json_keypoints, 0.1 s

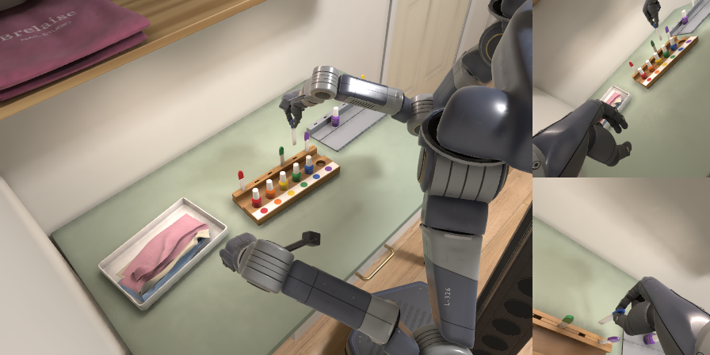R 570 -141 148, 7 -5 -100, 90 -44 9, 0, tips 15 40 124, 16 54 125, 7 45 63, -10 43 56, -22 41 51. L 394 349 158, 8 -4 -100, -86 50 -9, 21, tips 15 -28 124, 23 -65 125, 6 -65 125, -10 -40 66, -21 -39 59. Base. Camera 64 702 895, 43 -57 -70, -84 -53 -8
{"right": {"points": [561.1, -135.0, 267.8, 560.9, -136.5, 147.4, 578.8, -145.2, 149.1], "thumb": [14.9, 40.3, 123.9], "index": [16.3, 54.2, 125.2], "middle": [6.7, 45.1, 62.6], "ring": [-10.2, 43.3, 55.5], "little": [-21.8, 41.4, 50.8]}, "left": {"points": [384.5, 353.8, 277.1, 375.9, 359.3, 155.7, 411.7, 338.8, 159.3], "thumb": [14.8, -28.4, 123.9], "index": [23.5, -64.7, 125.2], "middle": [6.2, -64.8, 125.1], "ring": [-9.8, -40.0, 66.1], "little": [-21.5, -39.1, 59.4]}, "base": [0.0, 0.0, 0.000]}

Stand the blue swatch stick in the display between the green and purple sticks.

{"right": {"points": [551.9, -113.6, 267.3, 551.6, -114.9, 146.8, 569.5, -123.6, 148.6], "thumb": [18.0, 60.0, 115.5], "index": [20.4, 34.7, 116.7], "middle": [6.7, 45.1, 62.4], "ring": [-10.3, 43.6, 55.2], "little": [-21.3, 40.8, 51.0]}, "left": {"points": [384.5, 354.0, 277.1, 375.7, 359.5, 155.8, 411.6, 338.8, 159.4], "thumb": [14.6, -28.4, 124.3], "index": [23.6, -65.5, 125.1], "middle": [6.2, -65.4, 125.0], "ring": [-9.8, -39.9, 66.2], "little": [-20.9, -39.4, 58.7]}}
